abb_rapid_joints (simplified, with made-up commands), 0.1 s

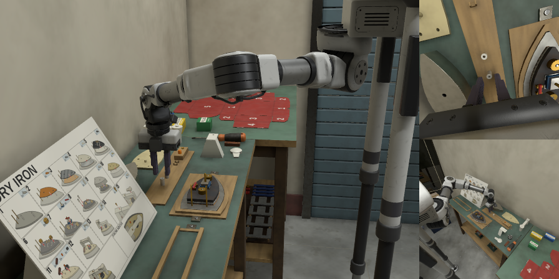R joints -54 99 108 105 86 71 41, 729 36 853, 0 0 -100, -100 0 0, 25. Torso joints 667. Base. Camera 361 1179 1399, 18 -92 -36, -98 -18 -3
MoveAbsJ [-54.0,98.6,107.5,104.8,85.8,71.0,41.1], v10, fine, tool0;
g_MoveTo 25.0;
Set_torso [667.4];
Set_base [0.0,0.0,0.0];

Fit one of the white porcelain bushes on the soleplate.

MoveAbsJ [-53.9,97.8,108.5,104.6,86.9,70.2,41.0], v50, fine, tool0;
Set_base [-0.1,0.0,0.0];
